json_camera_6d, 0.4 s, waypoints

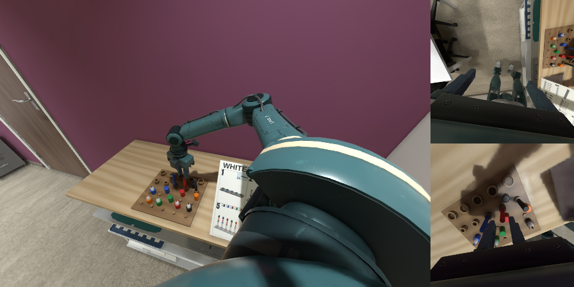R -146 140 655, -1 81 59, 85 32 -42, 29. L -372 131 127, 0 81 59, 61 -46 64, 110. Base. Head -52 36. Camera 624, 0 -81 -59
{"right": {"position": [-0.146, 0.140, 0.655], "rotation": [0.530, -0.498, 0.686, 0.848, 0.317, -0.425], "gripper": 0.029}, "left": {"position": [-0.372, 0.131, 0.127], "rotation": [-0.789, -0.362, 0.496, 0.614, -0.465, 0.638], "gripper": 0.110}, "base": [0.000, 0.000, 0.000], "head": [-0.907, 0.629]}

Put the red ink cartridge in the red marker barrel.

{"right": {"position": [-0.144, 0.156, 0.668], "rotation": [0.533, -0.502, 0.681, 0.846, 0.319, -0.427], "gripper": 0.029}, "left": {"position": [-0.373, 0.131, 0.128], "rotation": [-0.789, -0.362, 0.496, 0.614, -0.465, 0.638], "gripper": 0.110}, "base": [0.000, 0.000, 0.000], "head": [-0.907, 0.629]}
